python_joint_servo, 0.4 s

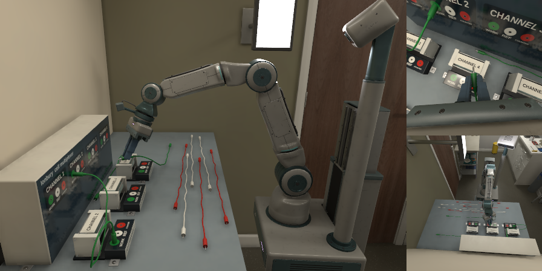R joints 0 17 1 91 17 50 -40, 639 62 155, 39 24 -89, 53 -85 0, 11. Torso joints 369. Base. Camera 344 945 530, 4 -95 -32, -100 -5 2
arm.servo_j([-0.006, 0.294, 0.014, 1.581, 0.304, 0.871, -0.691])
arm.gripper.move(0.011)
torso.move(0.369)
base.move(0.000, 0.000, 0.000)

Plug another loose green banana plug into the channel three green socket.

arm.servo_j([-0.196, 0.366, -0.139, 1.436, 0.165, 0.879, -0.250])
arm.gripper.move(0.000)
